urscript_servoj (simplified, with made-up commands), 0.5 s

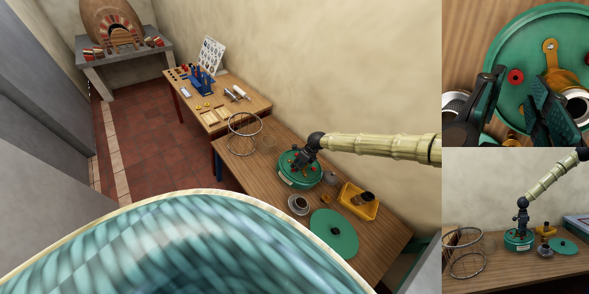R joints 102 14 44 93 -77 -48 -6, 739 0 859, 0 0 -100, 97 -26 0, 35. Torso joints 780. Base. Camera 106 49 1621, 46 40 -80, 66 -75 0
servoj([1.7784, 0.2468, 0.7755, 1.6198, -1.3412, -0.8334, -0.1098])
rq_move(174)
set_torso([0.780])
set_base([0.000, 0.000, 0.0000])

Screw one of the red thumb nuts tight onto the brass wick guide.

servoj([1.7572, 0.2333, 0.7601, 1.6020, -1.3501, -0.8114, -0.1036])
